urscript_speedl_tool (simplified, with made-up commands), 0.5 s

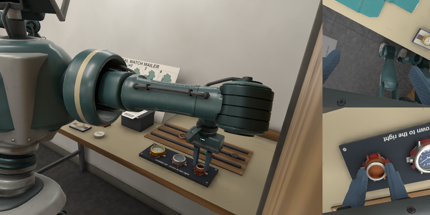R 166 445 625, 0 100 0, -83 0 55, 30. L -519 261 946, 0 100 0, 95 0 -32, 110. Base. Camera 486, 2 37 93, 100 -7 0

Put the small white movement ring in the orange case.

right: speedl(in_tool([0.001, 0.000, 0.005, 0.00, 0.00, 0.00]), a=5)
right: rq_move(151)
left: speedl(in_tool([0.000, 0.000, 0.000, 0.00, 0.00, 0.00]), a=5)
left: rq_move(0)
set_base([0.000, 0.000, 0.000])
